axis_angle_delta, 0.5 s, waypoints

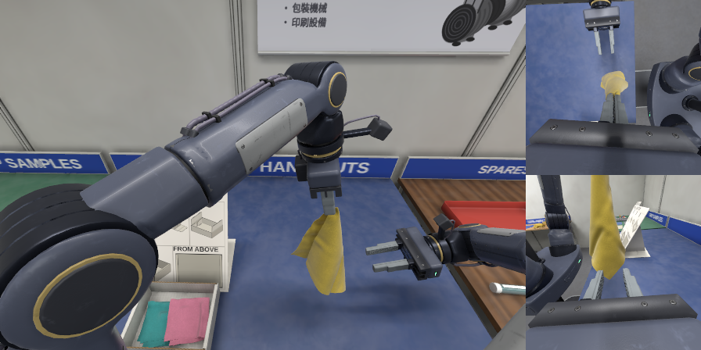R 403 -268 997, -3 97 -24, 100 4 0, 35. L 388 -125 1187, -3 -25 -97, -99 15 -1, 1. Base. Camera 59 -2 1512, 80 0 -61, 0 -100 0

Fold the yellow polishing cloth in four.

right position: 0.4 0.2 0.4; rotation: 0.16 0.07 0.99 3.1
left position: -0.4 0.0 0.0; rotation: 0.05 -0.12 -0.99 11.4; gripper: 0.0
base: 0.0 0.0 0.0
